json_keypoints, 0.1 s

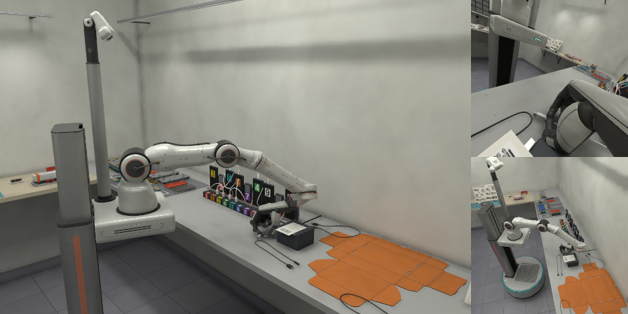R 585 -21 783, -35 -5 -94, -64 74 20, 0, tips 24 56 154, 26 75 157, 9 62 95, -14 58 85, -30 58 76. Base. Camera -74 -1463 1538, 34 91 -24, 94 -35 -1
{"arm": {"points": [626.6, -14.7, 895.4, 590.9, -28.2, 781.2, 578.1, -13.3, 785.1], "thumb": [24.3, 56.4, 154.5], "index": [26.4, 74.7, 156.9], "middle": [9.2, 62.1, 94.8], "ring": [-13.7, 57.8, 84.7], "little": [-29.9, 57.6, 76.4]}, "base": [0.0, 0.0, 0.000]}

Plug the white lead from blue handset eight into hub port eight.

{"arm": {"points": [626.4, -14.9, 906.4, 590.7, -28.4, 792.2, 578.0, -13.5, 796.2], "thumb": [25.5, 65.4, 150.4], "index": [28.5, 66.5, 151.6], "middle": [9.2, 62.1, 90.8], "ring": [-14.7, 58.8, 80.7], "little": [-29.9, 58.6, 73.4]}, "base": [0.0, 0.1, 0.000]}
